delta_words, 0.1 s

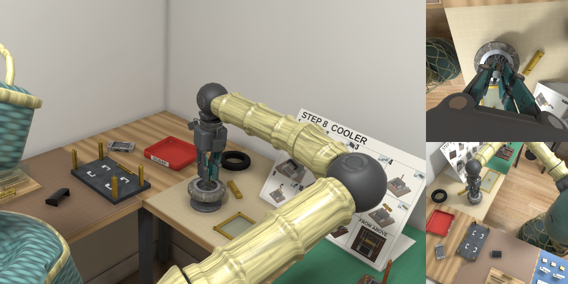R 27 710 1154, 0 100 0, 88 0 47, 19. Camera 820, 3 47 88, 100 -6 0

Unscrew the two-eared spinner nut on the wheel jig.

R right 1 up 1 near 1 tipaway 0 open 30
